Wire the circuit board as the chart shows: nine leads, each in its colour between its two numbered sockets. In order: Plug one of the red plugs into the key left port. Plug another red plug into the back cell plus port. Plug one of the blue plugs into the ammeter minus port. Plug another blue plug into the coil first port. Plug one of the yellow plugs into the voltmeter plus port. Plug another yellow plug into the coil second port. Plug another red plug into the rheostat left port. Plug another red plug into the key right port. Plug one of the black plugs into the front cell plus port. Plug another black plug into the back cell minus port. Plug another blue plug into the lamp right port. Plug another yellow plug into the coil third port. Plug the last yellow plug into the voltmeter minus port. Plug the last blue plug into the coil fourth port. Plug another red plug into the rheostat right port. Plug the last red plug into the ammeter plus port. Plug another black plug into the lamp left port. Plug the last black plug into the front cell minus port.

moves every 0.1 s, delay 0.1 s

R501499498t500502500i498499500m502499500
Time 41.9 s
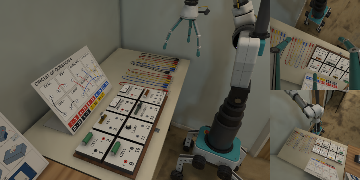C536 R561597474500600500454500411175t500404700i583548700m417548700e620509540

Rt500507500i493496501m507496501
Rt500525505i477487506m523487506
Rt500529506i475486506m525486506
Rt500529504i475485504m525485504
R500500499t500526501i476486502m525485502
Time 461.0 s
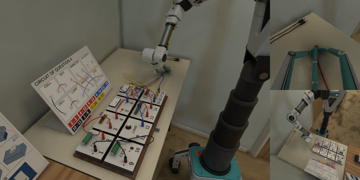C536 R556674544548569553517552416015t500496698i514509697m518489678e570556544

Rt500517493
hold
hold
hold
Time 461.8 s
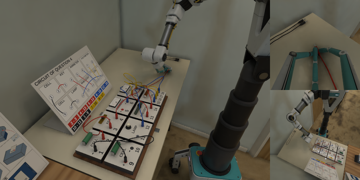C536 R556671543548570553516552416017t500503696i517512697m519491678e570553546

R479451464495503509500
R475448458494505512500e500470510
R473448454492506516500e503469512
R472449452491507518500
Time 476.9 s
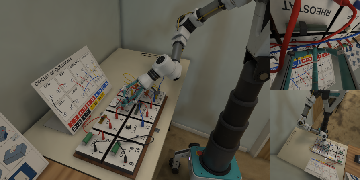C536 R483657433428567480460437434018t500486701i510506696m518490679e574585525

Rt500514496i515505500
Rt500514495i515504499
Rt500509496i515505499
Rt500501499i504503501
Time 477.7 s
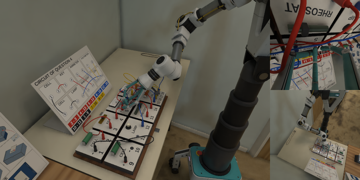C536 R483657434428567480460437434020t500499697i524513698m518490678e574585526

Rt500499501
hold
Rt500501500
hold
Rt500502499
R504496500
R510489502e502494510
R516477505500500499500t500499500e502488517
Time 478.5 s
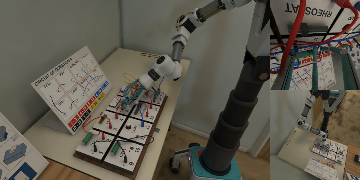C536 R484656434428567480460437434019t500500697i523513699m518490678e575585526

R518462508500500498500e500480522
R519451516501501495500e498470529
R520447526501501490500
R523453539502501486500
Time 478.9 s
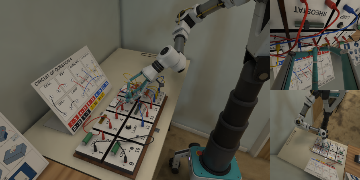C536 R490643438431570480457439434020t500498697i523513699m518490678e574577534

R527464550502501483500
R530475558502501481500i500500501
R532484562502502480500e524451546
R532490564502502479500
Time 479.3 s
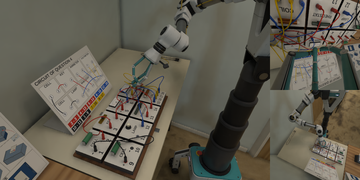C536 R499634456446582482445449434020t500498697i523513700m518490678e579562549

R531494564502502478500
R531496564502502476500
R531496564502502475500
R531496564502502475500
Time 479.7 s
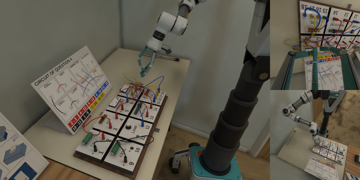C536 R511634477467593485433465434020t500498697i523513700m518490678e588549559

R531497564503502474500
R531498564503502474500
R530498563503501474500e514476511
R530498563502501474500
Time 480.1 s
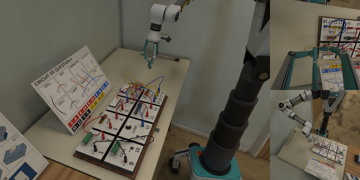C536 R522634498493599488425486435020t500498697i523513700m518490678e595540565

R530498563502502474500
R531498563502502474500
R531499564502502474500
R531499564503502475500
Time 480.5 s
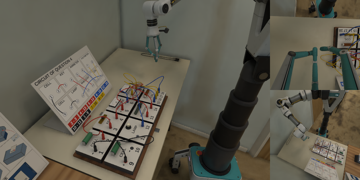C536 R533634519520597489423509437020t500498697i523513700m518490678e598536566

R531500564503502476500
R531502564503501477500e495500498
R531505564502501478500e494503497
R531508564502501479500e492504496
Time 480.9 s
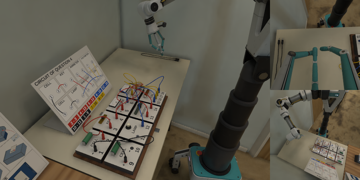C536 R545634540544589490427529438020t500498697i523513700m518490678e597536566

R532512564503501480500e489509494
R532516563503501482500e488512493
R532522562503501484500
R531528559502501487500
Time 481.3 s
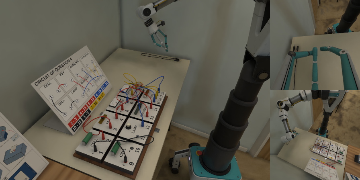C536 R556639560561578490434545440020t500498697i523513700m518490678e594539564

R531534557
R529538553
R529541551
R527542545
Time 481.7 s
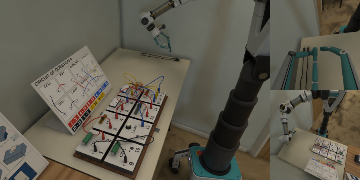C536 R566650578567573490437550441020t500498697i523513700m518490678e592546562

R524540538
R521536527
R517531516e489523486
R513523507
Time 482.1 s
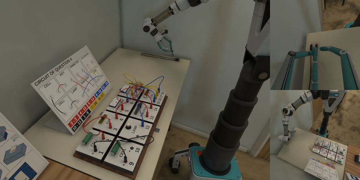C536 R572663589567573490437550441020t500498697i523513700m518490678e590554558

hold
hold
hold
R501499498
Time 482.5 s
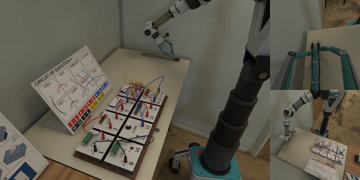C536 R574667590567574491437550441020t500498697i523513700m518490678e589556558

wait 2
R507504497
R513509495499500500500
R518515494498499500500
R520516494
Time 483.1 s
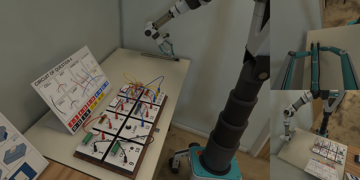C536 R576669589567574490437550441020t500498697i523513700m518490678e590557558

R517515494
R513511495
R508506496
hold
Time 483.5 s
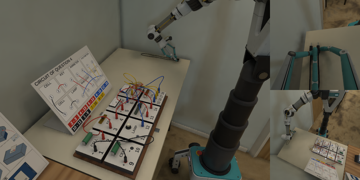C536 R581674588567574490437549439020t500498697i523513700m518490678e592559558

hold
Rt500501501i491495500
Ri485491495
Rt500502501i485492495
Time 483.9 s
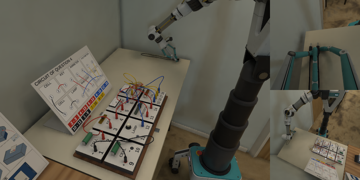C536 R581674587567574490437549439017t500498698i520511700m518490678e592559558

Ri484492495
Rt500504499i484493494
Rt500505498
Rt500506496
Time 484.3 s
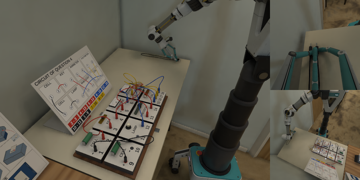C536 R581674587567574490437549439016t500497699i516509699m518490678e592559558

R502500499t500507496
Rt500508496
hold
Rt500508497
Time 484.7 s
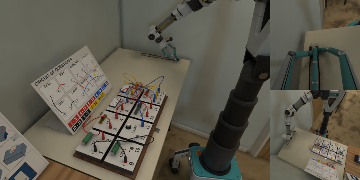C536 R581674587567574490437549439015t500498697i516510698m518490678e592559558

Rt500508498i485492495
hold
hold
R501490496
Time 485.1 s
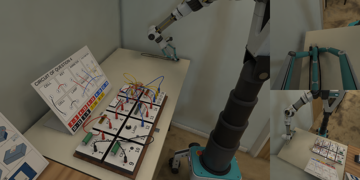C536 R581674588567573490437549439015t500499697i517510699m518490678e592559558

R499480492
R495466482
R490457471
R486451459e513469515
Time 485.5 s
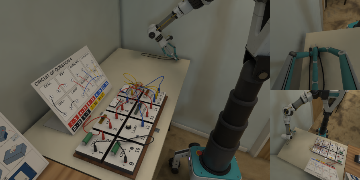C536 R580668585567574490437549439015t500501697i517510699m518490678e597552562

R483450451e510473512
R482450446e507475509
R481451444e502481505
R480454442499501499500e498485502
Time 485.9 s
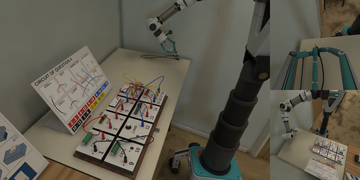C536 R574653570566574491437549439015t500501697i517510699m518490678e601543566

R479458439e493489499
R478464436e486493496
R477469434499500500500e483494494
R476475432500500504500
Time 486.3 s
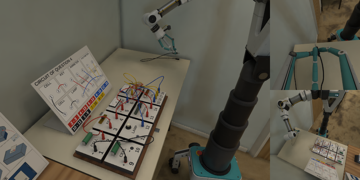C536 R567640551567574490437549439015t500501697i517510699m518490678e598540566

R476479431500500508500
R477484429500499512500
R478487429500499514500
R478491428500499516500
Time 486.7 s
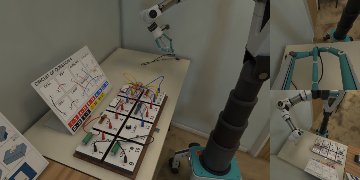C536 R558635530560580491434543439015t500501697i517510699m518490678e594539564

R478494428501499518500e487499494
R478496428501498519500e485500493
R479496428501498521500e483501491
R479497428500498522500e482505489
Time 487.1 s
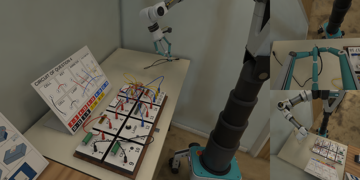C536 R549634508544590494428531438015t500501697i517510699m518490678e588539562

R479497428500498522500e480507487
R479497428500498523500
R479497428501498523500
R480498427501498524500
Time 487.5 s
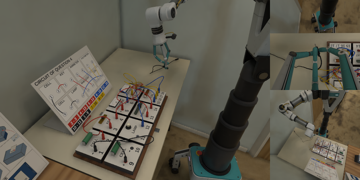C536 R541634485521598496424514437015t500501697i517510699m518490678e580542556

R480498427501498525500
R480499427501497525500e467521467
R480499428501497525500e466523462
R480499428501497525500e465524456
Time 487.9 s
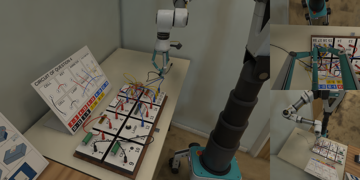C536 R532634463495600499424496435015t500501697i517510699m518490678e568549545

R480500428501497524500
R480500428500497524500
R479500428500497524500
R479501428501498523500e473526437
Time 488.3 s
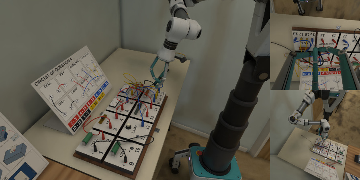C536 R523634441470595500430478432016t500502696i518509699m519490678e557558528

R479500428501498523500e475522433
R479501428501498522500e478519431
R478503428501498521500e483518431
R478506429501498520500e488517431
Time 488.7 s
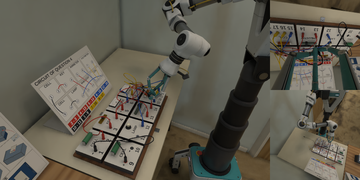C536 R514634418448585501439463430016t500502696i518509699m519490678e548564505

R479511430501497518500e493517432
R482522439501498517500e499518439
R485532449500498515500
R490541466500498511500
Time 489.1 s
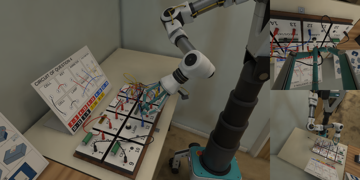C536 R505638397432574501448453428016t500502696i518509699m519490678e547570483

R494542480
R498538491500499503500
R500530496e508512493
R501519498e504506497
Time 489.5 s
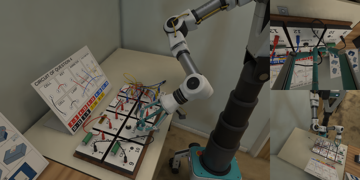C536 R503650390427568500453450428016t500502696i518509699m519490678e551577477

hold
hold
hold
hold
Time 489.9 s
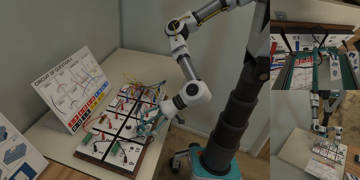C536 R503654390427568500453449428016t500502696i518509699m519490678e551578477

R500500501493500499500
R500501503486500497500
R500502505481500496500
R500502505481500496500e505503537
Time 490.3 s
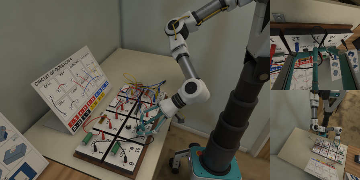C536 R503655391428569492452443434016t500502696i518509699m519490678e552579483

R500502503483499497500e505502531
R500502502487499498500
hold
R501501500496500499500
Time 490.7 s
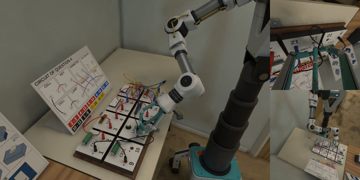C536 R503656391430569481450434443016t500502696i518509699m519490678e553579491

hold
R501499498499500500500
R501499499
hold
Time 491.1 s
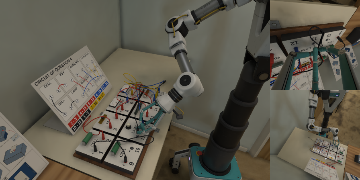C536 R503656391430569480450433444016t500502696i518509699m519490678e554580492

hold
R501500499500500501500
R501501499499500501500
R501502499
R501503499499500501500
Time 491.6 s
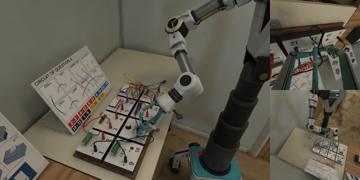C536 R503656391430568479451433445016t500502696i518509699m519490678e554580492

R501503499
R501504499
R501504499
R501503499
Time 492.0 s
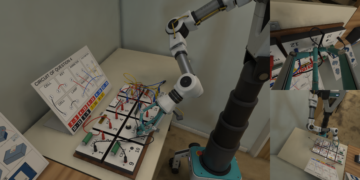C536 R503657391430568479451432445016t500502696i518509699m519490678e555581492

R501502499
hold
hold
hold
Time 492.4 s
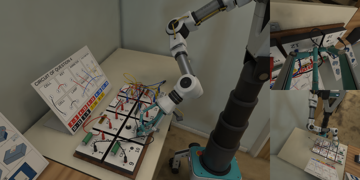C536 R503658391430568479451432445016t500503696i518509699m519490678e555581492

hold
R501504499
R502508500
R502509500
hold
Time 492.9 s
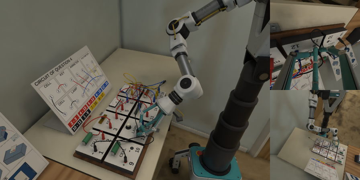C536 R503659391429567479451432446018t500504696i518511699m519491678e556582492

R501505500
hold
hold
Rt500489503i503502500
Rt500485505i505503500
